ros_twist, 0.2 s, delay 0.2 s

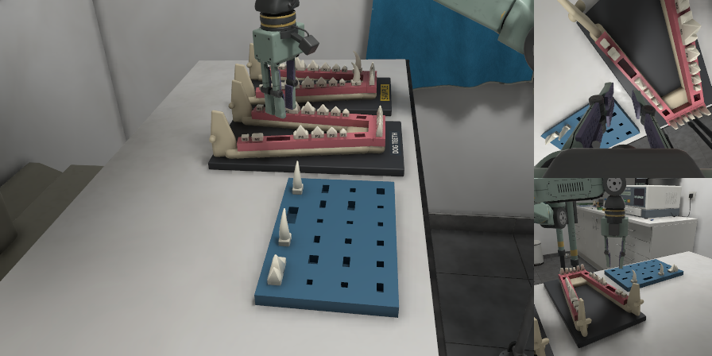R 732 51 147, 0 -1 -100, -60 -80 0, 30. Camera 599 960 538, 16 -84 -52, -99 -15 -7

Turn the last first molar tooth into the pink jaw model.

twist: {linear: {x: -0.023, y: 0.282, z: -0.032}, angular: {x: -0.03, y: 0.01, z: -0.80}}
gripper: {position: 0.030}
